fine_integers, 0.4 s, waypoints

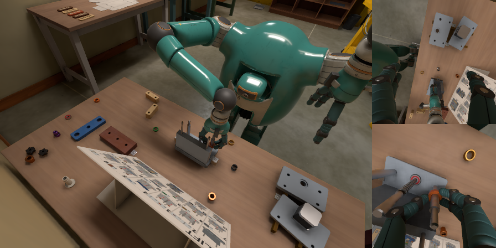R 392 -23 84, -1 -1 -100, -42 91 -1, 19, tips 0 -19 145, 12 18 146, -12 18 146. L 319 224 333, 1 0 -100, 98 22 0, 126, tips 0 75 145, 12 -74 147, -12 -74 147. Base. Camera 816 104 682, -56 -34 -75, -57 82 6
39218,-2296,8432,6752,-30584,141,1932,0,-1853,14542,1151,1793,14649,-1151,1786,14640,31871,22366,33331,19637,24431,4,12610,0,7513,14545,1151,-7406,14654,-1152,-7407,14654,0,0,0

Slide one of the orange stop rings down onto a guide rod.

39218,-2296,5432,6749,-30601,127,540,0,-1255,14314,1151,1322,14515,-1152,1379,14529,31836,22437,33357,19636,24430,3,12610,0,7513,14545,1151,-7407,14654,-1152,-7407,14654,-13,-41,7
